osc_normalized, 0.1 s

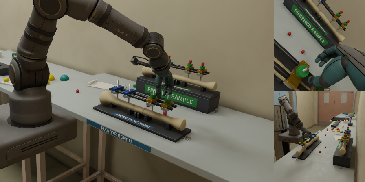R 399 -295 118, 0 0 -100, 100 0 0, 35, tips 12 15 104, 20 62 105, 5 62 105. Base. Camera -392 -775 423, 76 57 -31, 62 -78 7

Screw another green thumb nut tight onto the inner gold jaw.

[-0.043, 0.039, -0.001, 0.000, 0.000, 0.000, 0.16, 0.000, 0.000, 0.000, 0.000, 0.000, 0.000, 0.000, 0.000, 0.000, 0.000, 0.000, 0.000]
